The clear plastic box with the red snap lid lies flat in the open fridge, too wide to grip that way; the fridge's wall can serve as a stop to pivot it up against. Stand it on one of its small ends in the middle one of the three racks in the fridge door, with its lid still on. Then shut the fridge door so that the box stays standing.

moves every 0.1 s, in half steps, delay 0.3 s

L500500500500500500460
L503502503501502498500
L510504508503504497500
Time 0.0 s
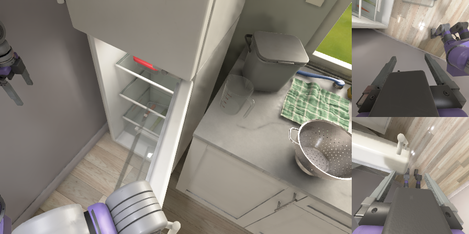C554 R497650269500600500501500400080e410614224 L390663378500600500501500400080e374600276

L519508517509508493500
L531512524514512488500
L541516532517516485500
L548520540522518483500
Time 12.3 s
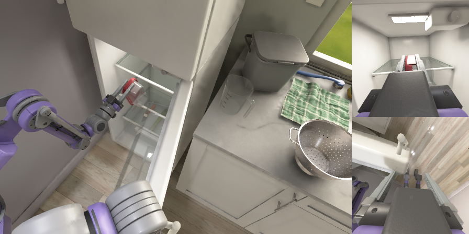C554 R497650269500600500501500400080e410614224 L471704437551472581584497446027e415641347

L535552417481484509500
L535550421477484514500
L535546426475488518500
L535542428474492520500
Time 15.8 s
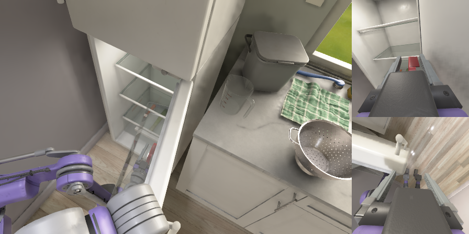C554 R498650267500600500501500400080e410613223 L502755384534504594594507466051e445670313

R520500456 L448432546
R513500473 L442430550501500498500
R505500487 L447426545502504494500
R502500496 L456422533504508491500
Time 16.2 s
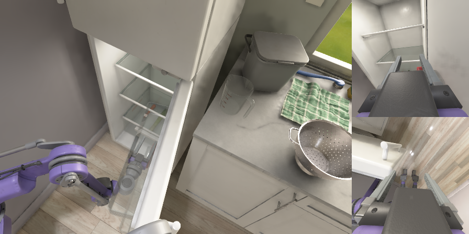C554 R504650254500600500501500400080e413614220 L496744389534505594594507465051e442659316

L468414515505516487500
R500500500 L478408500504522484500
L486402488503526482500
L491396479502528484500
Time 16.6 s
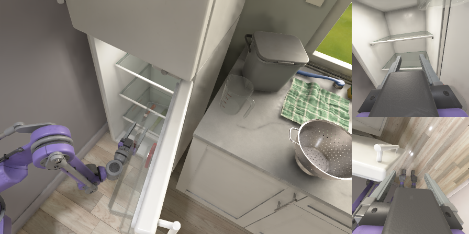C554 R506650251500600500501500400080e414615219 L485728398537502593593504462051e434644322

L494394474499530487500
L494396472495530491500
L496400468489530495500
L501404461485528500500
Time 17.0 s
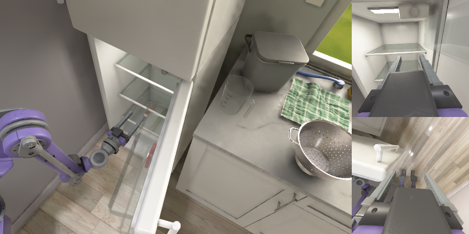C554 R506650251500600500501500400080e414615219 L482707396554495584584494446051e422628321

L508414456483524504500
L516422452482522506500
L520426448478522510500
L522428442475520513500
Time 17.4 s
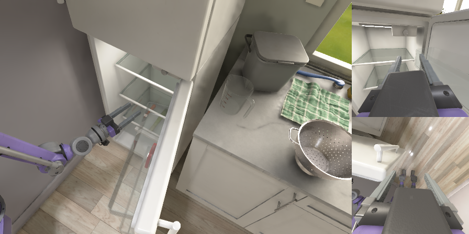C554 R506650251500600500501500400080e414615219 L481685390570500571570486430051e400607310

L525426435474518515500
L528428434473514519500
L526432437472512521500
L527434442472508521500
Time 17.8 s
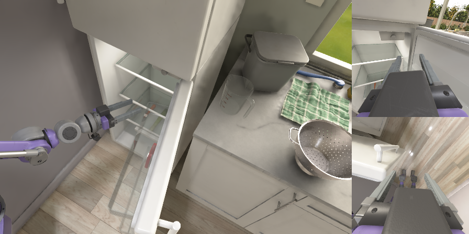C554 R506650251500600500501500400080e414615219 L484669379580517558560479423051e374598291

L533446442473506523500
L541462443476506527500
L554478443477504529500
L566494441479502530500
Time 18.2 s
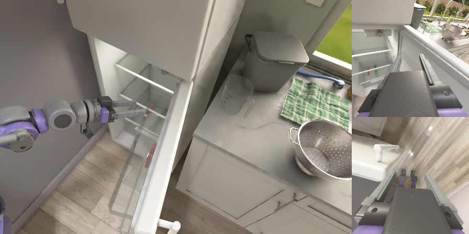C554 R506650251500600500501500400080e414615219 L489654366580540545558471424051e358599281

L575504440482500532500
L579506440484496532500
L582506439490490530500
L582506439496488531500
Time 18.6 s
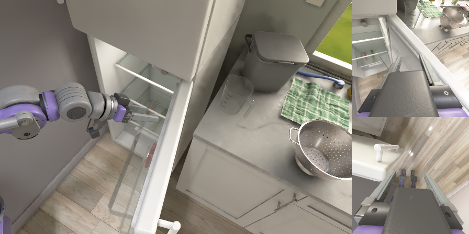C554 R506650251500600500501500400080e414615219 L500648353569564534562471427051e364598287

L581506441504484528500
L580506443508480523500
L571512449510478517500
L557522461511480511500
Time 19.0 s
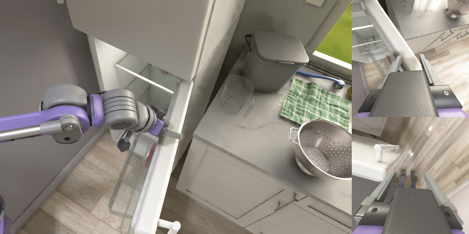C554 R506650251500600500501500400080e414615219 L518649340549581532573482434051e386601296

L537536474508486506500
L519548486506492502500
L506552496504498502500
L498550499
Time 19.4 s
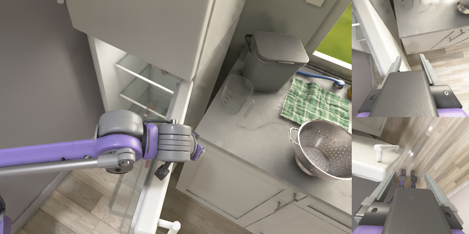C554 R506650251500600500501500400080e414615219 L533652329532584544584497445051e411612296

L497540501500500500500
L497526501
L497514501
L500506500
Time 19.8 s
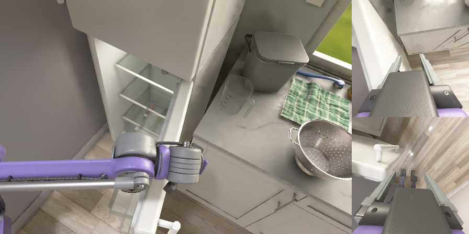C554 R506650251500600500501500400080e414615219 L535663328529583548585500448051e414614295

hold
hold
L495500502
L486500503
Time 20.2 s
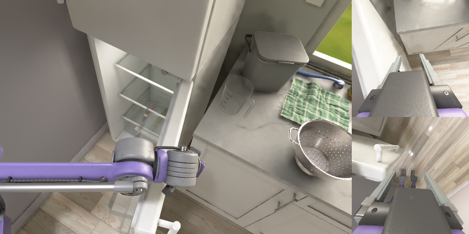C554 R506650251500600500501500400080e414615219 L535667328529583548585500448051e413614295

L475500503
L466500503
L453500504
L440500503501498498500
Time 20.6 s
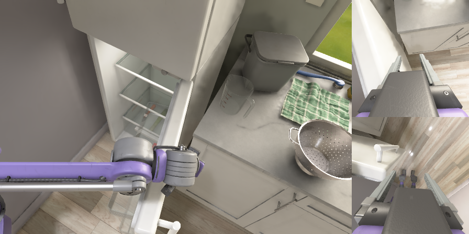C554 R506650251500600500501500400080e414615219 L534667328529583548585500448051e412613295

L429500505
L423500509
L418502515503500499500
L415502521
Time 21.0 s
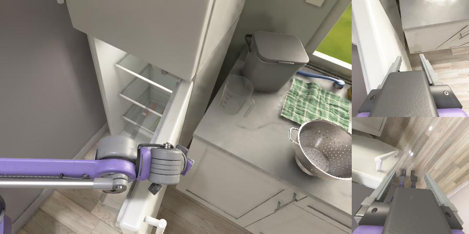C554 R506650251500600500501500400080e414615219 L525667329529583548586500448050e403607294

L413502527
L413502533503498499500
L415500538
L418500541
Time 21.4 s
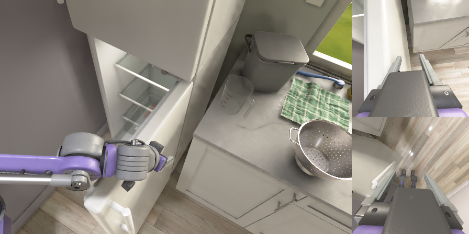C554 R506650251500600500501500400080e414615219 L507667332530582549586500448050e386601294

L420502547500498500500
L422502552
L427502556503498499500
L431502560
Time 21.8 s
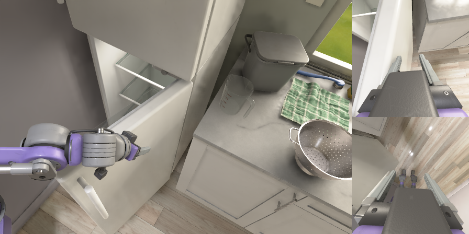C554 R506650251500600500501500400080e414615219 L489668340530581550586500449050e369598292

L434502564502498501500
L438500570502496501500
L443500574
L446502577503498499500
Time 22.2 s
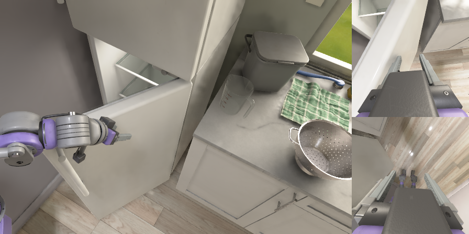C554 R506650251500600500501500400080e414615219 L473668351531580551586499449050e357598287

L452502579
L457502582502498501500
L464500587502496501500
L467502588
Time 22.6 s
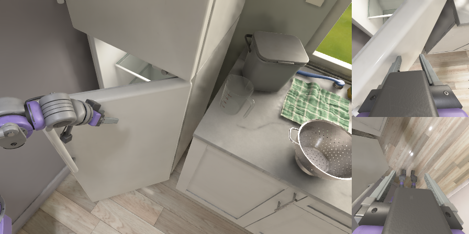C554 R506650251500600500501500400080e414615219 L461669367531580552587499450050e355599280

L474502589504498500500
L478502588
L483502586
L489502584503498499500
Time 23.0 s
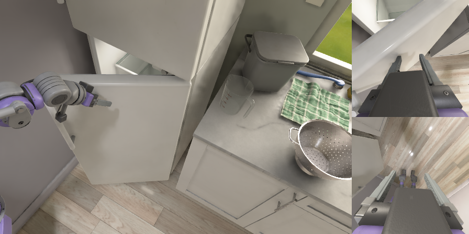C554 R506650251500600500501500400080e414615219 L453669385530579553587500451050e362599279

L495502580
L500500574
L503500566
L503502560
